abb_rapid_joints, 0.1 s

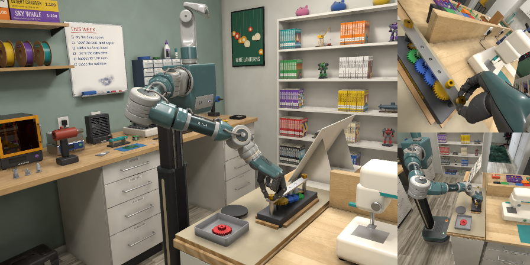R joints 75 64 -100 105 53 -38 39, 542 -230 114, -1 0 -100, 95 32 -1, 13, tips 14 33 124, 23 61 124, 6 60 124, -10 42 56, -22 42 51. Torso joints 836. Base. Camera 991 -1192 550, -60 78 -20, 80 60 -5
MoveAbsJ [75.1,64.3,-100.2,104.7,53.1,-37.7,39.5], vmax, fine, tool0;
g_MoveTo 12.6;
Set_thumb [14.0,33.2,123.5];
Set_index [23.5,61.3,124.4];
Set_middle [6.2,60.2,123.6];
Set_ring [-10.4,42.1,55.7];
Set_little [-22.0,42.0,50.6];
Set_torso [836.4];
Set_base [0.0,0.0,0.0];

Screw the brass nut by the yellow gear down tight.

MoveAbsJ [64.8,61.3,-88.4,108.2,36.7,-56.1,67.4], vmax, fine, tool0;
g_MoveTo 0.0;
Set_thumb [17.7,51.0,117.5];
Set_index [22.0,53.5,121.8];
Set_middle [6.0,54.2,121.0];
Set_ring [-10.6,42.3,55.6];
Set_little [-21.6,42.0,50.4];
Set_torso [838.1];
Set_base [0.1,0.0,0.0];
